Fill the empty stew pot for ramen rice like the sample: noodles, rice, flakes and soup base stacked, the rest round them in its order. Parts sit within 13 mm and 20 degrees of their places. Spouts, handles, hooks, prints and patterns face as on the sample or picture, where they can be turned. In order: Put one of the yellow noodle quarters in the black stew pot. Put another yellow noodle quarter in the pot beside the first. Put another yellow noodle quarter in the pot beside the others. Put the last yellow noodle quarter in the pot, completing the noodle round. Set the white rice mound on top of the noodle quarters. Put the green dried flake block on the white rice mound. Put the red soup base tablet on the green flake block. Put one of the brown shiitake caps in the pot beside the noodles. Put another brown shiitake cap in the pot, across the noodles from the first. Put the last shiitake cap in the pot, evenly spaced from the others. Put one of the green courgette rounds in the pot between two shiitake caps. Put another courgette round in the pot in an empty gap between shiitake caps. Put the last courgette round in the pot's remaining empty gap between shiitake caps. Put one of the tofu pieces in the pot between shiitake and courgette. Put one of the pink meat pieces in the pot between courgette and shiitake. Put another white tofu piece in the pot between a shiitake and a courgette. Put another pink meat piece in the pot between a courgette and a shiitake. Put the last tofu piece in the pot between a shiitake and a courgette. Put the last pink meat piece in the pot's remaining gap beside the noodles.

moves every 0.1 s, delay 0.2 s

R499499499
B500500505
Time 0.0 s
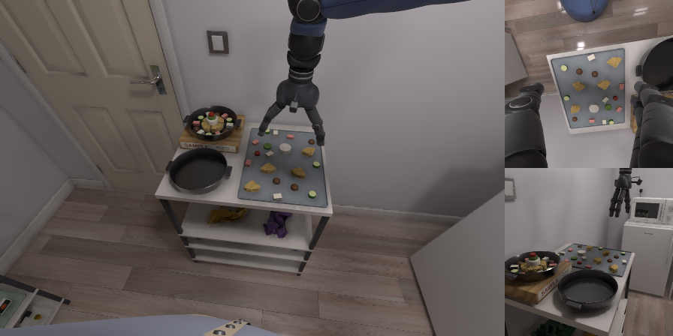C548 R529612384500600499405500533152t500408677i515590678m485590678e616495327

B500500518
B500500535
B500500551
B500500562
B500500567
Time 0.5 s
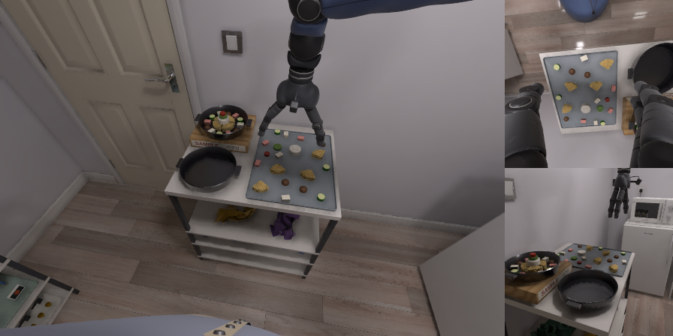C548 R529612384499600499405500533152t500408677i515590678m485590678e616495328

B500500566
B500500560
B500500549
B500500534
B500500517
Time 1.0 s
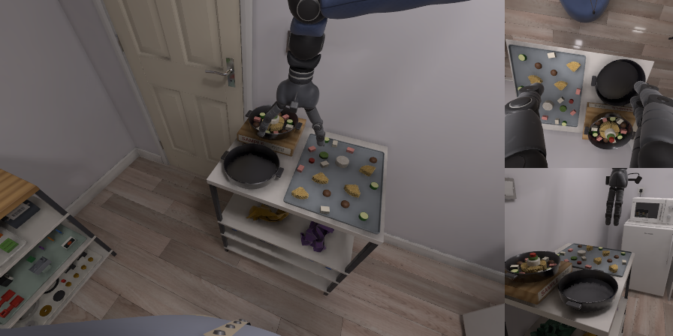C548 R530612384500600499405500533152t500408677i515590678m485590678e617495327

hold
hold
hold
R497499500
hold
